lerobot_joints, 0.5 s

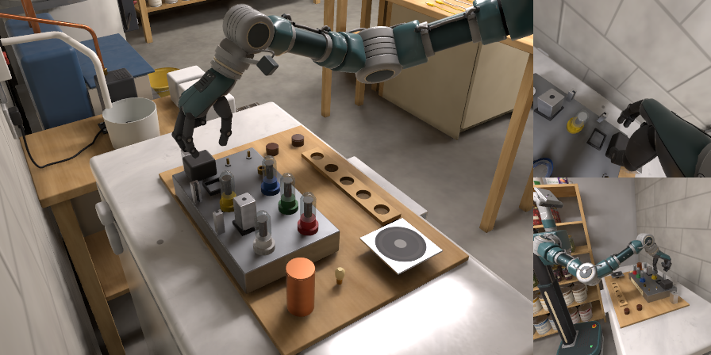R joints 59 33 -30 70 45 -77 2, 717 -260 155, 1 0 -100, 98 18 1, 44, tips 15 17 124, 23 76 125, 6 77 125, -10 40 64, -22 39 58. Torso joints 712. Base. Camera 854 516 652, -25 -76 -60, -94 33 -4
{"j1.pos": 59.3, "j2.pos": 32.9, "j3.pos": -29.9, "j4.pos": 69.7, "j5.pos": 45.2, "j6.pos": -77.2, "j7.pos": 2.5, "grip.pos": 46, "thumb_x.pos": 15.0, "thumb_y.pos": 17.1, "thumb_z.pos": 123.7, "index_x.pos": 23.1, "index_y.pos": 76.2, "index_z.pos": 125.2, "middle_x.pos": 6.2, "middle_y.pos": 76.7, "middle_z.pos": 124.8, "ring_x.pos": -9.6, "ring_y.pos": 39.9, "ring_z.pos": 64.3, "little_x.pos": -21.5, "little_y.pos": 39.1, "little_z.pos": 58.0, "t1.pos": 712.3, "forward.pos": 0.0, "left.pos": 0.0, "turn_left.pos": 0.0}

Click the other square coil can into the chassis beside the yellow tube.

{"j1.pos": 62.2, "j2.pos": 34.9, "j3.pos": -26.6, "j4.pos": 48.8, "j5.pos": 50.8, "j6.pos": -68.6, "j7.pos": -16.3, "grip.pos": 46, "thumb_x.pos": 15.4, "thumb_y.pos": 16.9, "thumb_z.pos": 123.5, "index_x.pos": 22.5, "index_y.pos": 76.7, "index_z.pos": 125.2, "middle_x.pos": 6.2, "middle_y.pos": 76.8, "middle_z.pos": 124.8, "ring_x.pos": -9.6, "ring_y.pos": 39.9, "ring_z.pos": 65.8, "little_x.pos": -21.5, "little_y.pos": 39.1, "little_z.pos": 60.0, "t1.pos": 712.3, "forward.pos": 0.0, "left.pos": 0.1, "turn_left.pos": 0.0}
